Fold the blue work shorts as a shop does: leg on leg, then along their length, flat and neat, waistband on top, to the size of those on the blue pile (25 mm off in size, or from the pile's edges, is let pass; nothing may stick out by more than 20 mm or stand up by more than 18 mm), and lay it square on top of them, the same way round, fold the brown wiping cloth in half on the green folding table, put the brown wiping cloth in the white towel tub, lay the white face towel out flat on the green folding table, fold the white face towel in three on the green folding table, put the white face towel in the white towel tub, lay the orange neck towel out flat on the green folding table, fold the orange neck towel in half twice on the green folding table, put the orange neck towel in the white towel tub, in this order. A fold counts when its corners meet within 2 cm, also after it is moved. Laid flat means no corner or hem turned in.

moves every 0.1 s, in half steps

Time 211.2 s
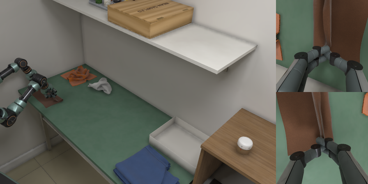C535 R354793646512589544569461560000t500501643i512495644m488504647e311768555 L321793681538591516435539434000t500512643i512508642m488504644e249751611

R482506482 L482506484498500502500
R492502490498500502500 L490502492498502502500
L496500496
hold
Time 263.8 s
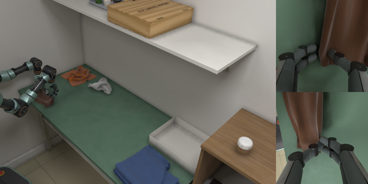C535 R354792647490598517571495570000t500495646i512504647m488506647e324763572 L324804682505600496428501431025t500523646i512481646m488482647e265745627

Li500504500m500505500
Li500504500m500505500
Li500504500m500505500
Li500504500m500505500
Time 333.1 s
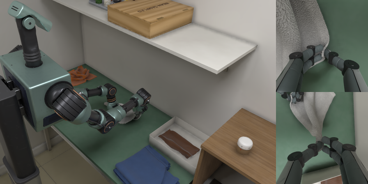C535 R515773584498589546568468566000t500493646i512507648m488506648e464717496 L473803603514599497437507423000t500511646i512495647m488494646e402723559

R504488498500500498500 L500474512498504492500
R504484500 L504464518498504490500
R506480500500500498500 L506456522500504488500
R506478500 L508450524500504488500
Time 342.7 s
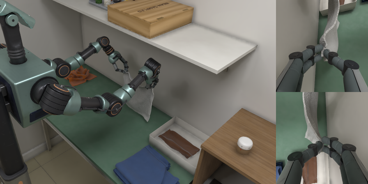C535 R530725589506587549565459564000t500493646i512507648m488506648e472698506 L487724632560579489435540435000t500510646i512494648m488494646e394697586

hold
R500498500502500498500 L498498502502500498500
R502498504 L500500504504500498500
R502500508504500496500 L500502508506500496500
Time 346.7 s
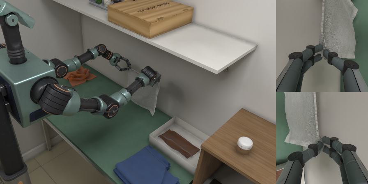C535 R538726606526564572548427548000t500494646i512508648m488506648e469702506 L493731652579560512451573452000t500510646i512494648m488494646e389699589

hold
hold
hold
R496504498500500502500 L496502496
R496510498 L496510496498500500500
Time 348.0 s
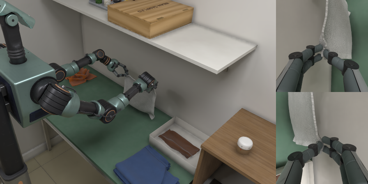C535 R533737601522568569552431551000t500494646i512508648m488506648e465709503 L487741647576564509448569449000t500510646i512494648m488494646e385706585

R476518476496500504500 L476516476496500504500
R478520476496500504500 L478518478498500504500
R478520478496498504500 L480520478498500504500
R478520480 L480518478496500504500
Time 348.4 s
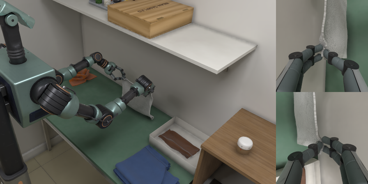C535 R528742596520571568554434553000t500494646i512508648m488506648e462713500 L483746643574566507446566447000t500510646i512494648m488494646e382712582

R478520478496500504500 L478518480496500504500
R476520478 L478520480496500504500
R478518480498500504500 L480518480
R478524480496500504500 L480520480496500504500
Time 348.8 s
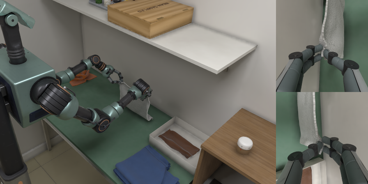C535 R523747592518573566556437555000t500494646i512508648m488506648e458718496 L479750638573569506445563445000t500510646i512494648m488494646e379716579

R480522480496500504500 L480520480
R480522480 L480520482496500502500
R480520480498500502500 L480520480496500504500
R480522480496500504500 L482518482
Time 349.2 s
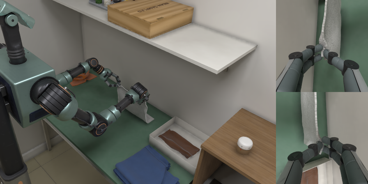C535 R519752588516575564557440556000t500494646i512508648m488506648e455721493 L475755635571571504443560443000t500510646i512494648m488494646e376719576

R480524480496500504500 L482522480498502504500
R480524480496500504500 L482522480496500504500
R480522482 L482520482496500502500
R480522482498500502500 L480522482496500502500
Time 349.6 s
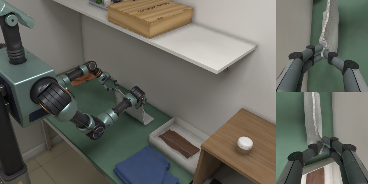C535 R516757584514577562559443557000t500494646i512508648m488506648e452724491 L471760631569572502442557442000t500510646i512494648m488494646e373722573

R480524480496500504500 L480520482498500504500
R480522480 L482522482498500504500
R480524480496500504500 L484522482496500502500
R482526482 L482522482496500502500
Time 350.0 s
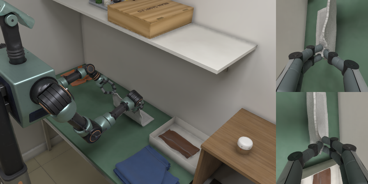C535 R511763580512579560560446559000t500494646i512507648m488506648e448726488 L467766627567574500440554441000t500510646i512494648m488494646e371725571

R482524484498500502500 L482522484498500504500
R482524482496500504500 L482524484496500504500
R482522482 L484520484
R486522484498500502500 L486520486498500502500
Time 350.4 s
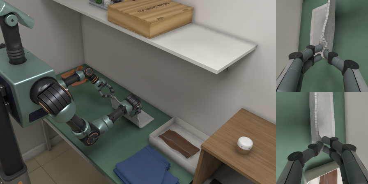C535 R507769576510581558561449560000t500494646i512507648m488506648e446728485 L464771624566575498439552440000t500510646i512494647m488494646e368727568

R488514490498500502500 L490514488498500502500
R492510492 L494506492498500502500
L496502496
L496500498
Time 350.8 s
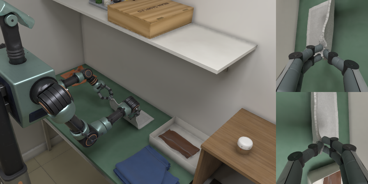C535 R506772575510581557562450561000t500494646i512507647m488506648e444729484 L462774622565576497438550439000t500510646i512494647m488494646e367727568

hold
hold
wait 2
R498498498 L500498500
hold
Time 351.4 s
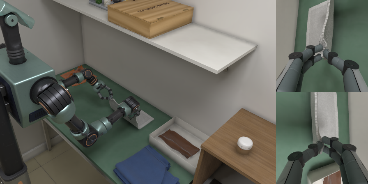C535 R506772575510581557562450561000t500494646i512507647m488506648e445729484 L462774622565576497438550439000t500510646i512494647m488494646e367727568

hold
hold
R496502496 L496502498
R494506494500500502500 L494506494500500502500
R490514492498500502500 L492512492498500502500
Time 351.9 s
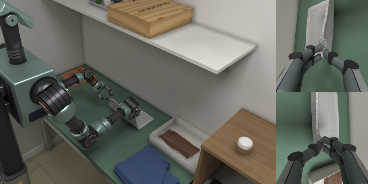C535 R505773574509581557562450561000t500494646i512507647m488506648e444729484 L462775622564577497438550439000t500510646i512494647m488494646e367727567

R488520488496500502500 L490518490498500502500
R486524486496500502500 L488524488498500504500
R486526484498500504500 L486524486496500504500
R484526484498500504500 L486522486
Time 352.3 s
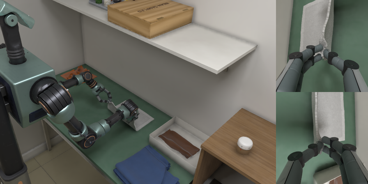C535 R503778572508583555563453562000t500494646i512507647m488506648e443730482 L460780620562578495437547438000t500510646i512494647m488494646e366728566

R484526484496500504500 L484524486496500502500
R484526484496500504500 L484524484496500504500
R484526484 L484524484496500504500
R484526484498500502500 L486524484498500504500
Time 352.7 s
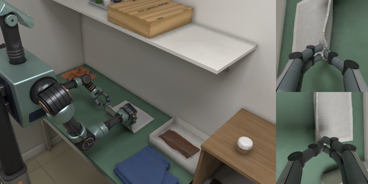C535 R500784568506584553564456563000t500494646i512507647m488506648e441731480 L457786617561579493436543437000t500510646i512494647m488494646e364729565

R482526484496500504500 L484524484498500504500
R482524484496500504500 L484522484496500504500
R482524484496500504500 L484522484496500504500
R482526482496500504500 L482524484496500504500
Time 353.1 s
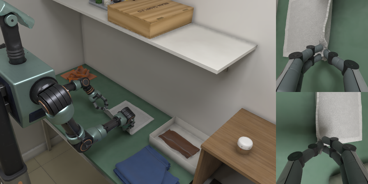C535 R496790565503586551565460564000t500494646i512507647m488506648e439732478 L453791613558581491435540436000t500510646i512494647m488494646e363730563

R482524482496500504500 L482524484
R482524482 L482522484498500504500
R482524482498500502500 L482522482496500504500
R484522484496500504500 L484520484
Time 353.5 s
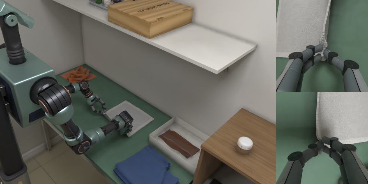C535 R492796561501587549566463565000t500494646i512507647m488506648e437733476 L450797610556582489434537435000t500510646i512494647m488494646e361731561

R486518486496500504500 L486516486498500502500
R488512488 L490512490498500502500
R492510490 L492508492498500502500
hold
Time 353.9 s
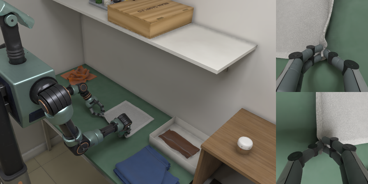C535 R490800559500588547567465566000t500494646i512507647m488506648e436734475 L447800608555583488433535434000t500510646i512494647m488494646e360732560

R498500498
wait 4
R498496500
hold
hold
hold
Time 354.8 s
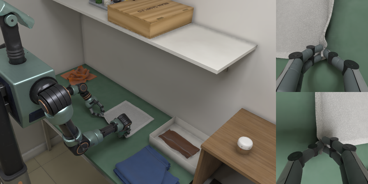C535 R490800559500588547567465566000t500494646i512507647m488506648e436734475 L447800608555583488433535434000t500510646i512494647m488494646e360732560

R498498498498500502500 L498498496500498502500t500479489
R496498496496500502500t500512492i500490494m500491494 L496498494500498504500t500487493i500509495m500507496
R494498494t500493498i500507498m500508498 L494498494500500504500t500504498i500492499m500491500
R494498496496502500500t500478499i500520499m500521499 L494496494500500504500t500518499i500479499m500479500
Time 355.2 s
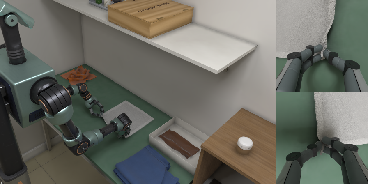C535 R489800558499589545567467566001t500491644i512510646m488509646e435734475 L447800607553584488433533434004t500511645i512492646m488490646e360732560

R496498496t500475500i500522500m500523500 L494496494500498504500t500521500i500476500m500477500
R496496496496500500500t500481501 L496498494500498504500i500482500
R496498494496500500500t500492500i500508500m500508500 L496498496502500504500t500507500m500492500
R496498496496500500500i500502500 L496498496502500504500t500502500i500498500m500498500
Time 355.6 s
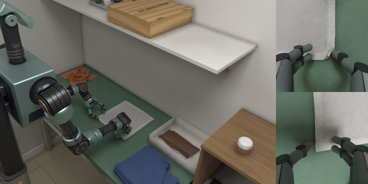C535 R488800558499590543568469567042t500469645i512529646m488529646e435734476 L446800606550586489432531433043t500530645i512471646m488471646e360732558

R494498496 L496498494500498504500
R494496496498502500500 L494498494500498506500
R494498496496502500500t500501500 L494498494
R496498496496500500500 L496496494500500504500
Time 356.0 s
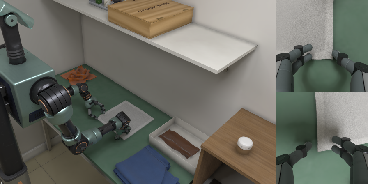C535 R488800557499591541568471567043t500469645i512529646m488529646e434734476 L445800605548587489432529433043t500531645i512471646m488470646e361732557

R496498496496500502500 L496496494500500504500
R496498496 L496496494500498504500
R494498496496500500500 L494500494500498504500
R494498496496500500500 L494498494502500506500
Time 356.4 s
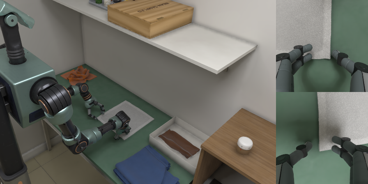C535 R487800556499593538569474568042t500470645i512529646m488529646e433733477 L444800604544589490431526432043t500531645i512471646m488470646e361732556

R496494498496502500500 L496496496502500506500
R500492500496502502500 L498492498500498506500
R502490502494500502500 L500490500500498508500
R502488502490500504500 L500488500500500512500
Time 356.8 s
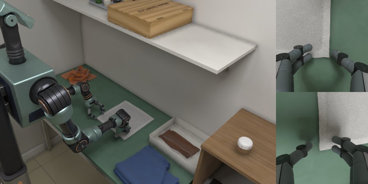C535 R487798557498594534569477568042t500470645i512529646m488529646e434733479 L444799604539592491431523432043t500531645i512471646m488470646e363732556

R502486504488500504500 L500486498500500516500
R502484504486500504500 L500482498500498518500
R502482504486502504500 L498482498500498518500
R502482504486502506500 L498482498500498518500
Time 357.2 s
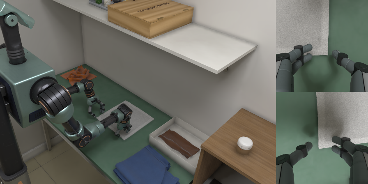C535 R487795558495597524571487569042t500470645i512529646m488529646e437731484 L443796604527596491429513431043t500531645i512471646m488470646e368730556

R502484502488500506500 L498484498500498516500
R502486502490500504500 L500488498500498514500
R500490500492500502500 L500490498502498512500
R500492500494500502500 L498492498502500508500
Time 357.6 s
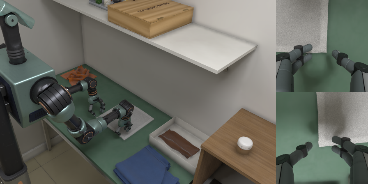C535 R488793558492598517571494570042t500470645i512529646m488529646e440729488 L443793604517598492429506430043t500531645i512471646m488470646e373728556

L498494498500500504500
hold
R498498500
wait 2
R500502498500500498500 L498502498
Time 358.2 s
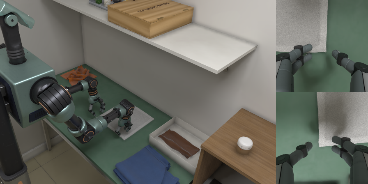C535 R488793558491598516571495570042t500470645i512529646m488529646e440728489 L443793604516598491429505430043t500531645i512471646m488470646e373728557

R498506500 L500506498502500500500
R496512500498500498500 L500512498502500502500
R498516500 L500516498502500502500
R498520500498500496500 L502520498504500502500
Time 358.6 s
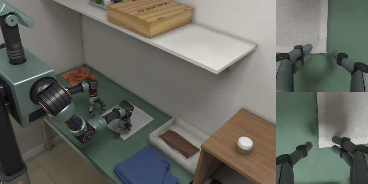C535 R488796558493599515571495570042t500470645i512529646m488529646e440728490 L443796604515599492429505430043t500531645i512471646m488470646e374728557

R498522500496502494500 L502522496504500502500
R496522500 L502520496504500502500
R498518500498500496500 L500518498504500502500
R500512500 L500514498
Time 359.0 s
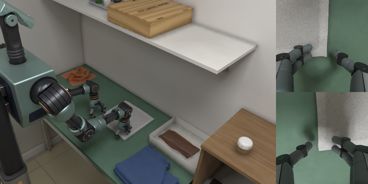C535 R488801559496599513571494570042t500470645i512529646m488529646e440727491 L444801603513599495429506430043t500531645i512471646m488470646e375727556

R498508500 L500508498502498502500
R500504498 L498504498
R500502498 L498502498
R500502498 L498502498
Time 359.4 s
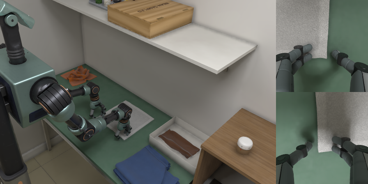C535 R488803559496599513571494570042t500470645i512529646m488529646e440727491 L444803603512599496429506430043t500531645i512471646m488470646e376727556

R498502498 L498502500
R498504498 L498504500
R498504498 L498504500
R500502498 L498502498
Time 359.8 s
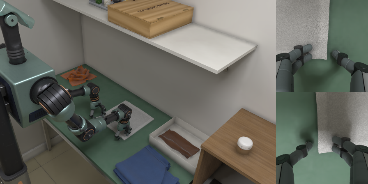C535 R488804559496599513571494570042t500470645i512529646m488529646e440727491 L444804603512599496429506430043t500531645i512471646m488471646e376727557

L498502498
R498500500
hold
hold
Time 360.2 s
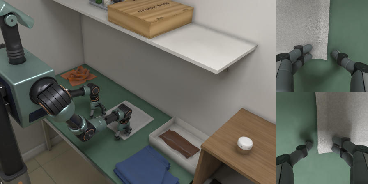C535 R488804559496599513571493570042t500470645i512529646m488529646e441727491 L444804603512599496429506430043t500531645i512471646m488471646e376727557

R500500500t500503500i500496500m500496500 L500502500t500496500i500504500m500504500
R502500502t500504500 L502502502i500505500
R504500504t500504500i500496500m500496500 L504502504m500504500
R504500504498500500500t500504500i500496500m500496500 L504502504t500495500i500505500m500504500
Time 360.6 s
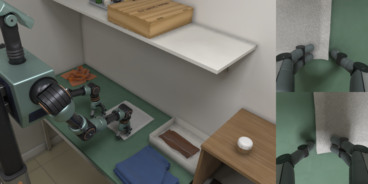C535 R489804559497599513571493570035t500474645i512525646m488525646e441726492 L445804604512599496429506430037t500528645i512476646m488474646e377726558

R504498504t500504500i500496500m500496500 L504500504i500505500m500504500
R504498504t500504500i500496500m500496500 L504500504t500495500i500505500m500504501
R504500504t500504500i500496500m500496500 L504500504t500495500i500505500m500503501
R504498504t500504500i500496500m500497500 L504500504i500505500m500503501
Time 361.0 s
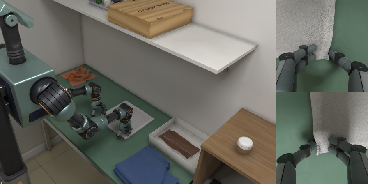C535 R490804561497599512571494570025t500478645i512521646m488520646e443725494 L446804605512599496429506430025t500523645i512481646m488481646e378725559

R504498504t500504500i500496500m500497501 L504500504t500495500i500504500m500504501
R504498504t500504500i500496500m500497501 L504500504t500495500i500505500m500503501
R504498504t500504500i500496500m500497501 L504500504t500495500i500504500m500503501
R504500504t500504500i500496500m500497501 L502502502t500495500i500504500m500504501
